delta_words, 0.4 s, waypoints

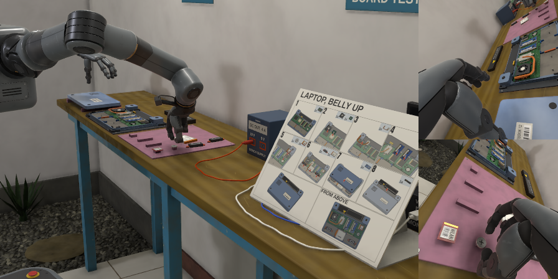R -106 462 1599, 0 100 -1, -26 1 97, 13, tips 17 26 108, 26 67 109, 6 44 75, -13 40 67. L -469 367 2239, 24 97 -11, -87 26 42, 96, tips 17 13 122, 29 -106 123, 6 -107 125, -18 -107 121. Base. Camera 490, 0 27 96, 100 0 0

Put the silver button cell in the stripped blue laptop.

R left 2 down 22 away 9 ccw 1 open 1t500500500i500500499m500500500r500500500 L right 0 B500500500
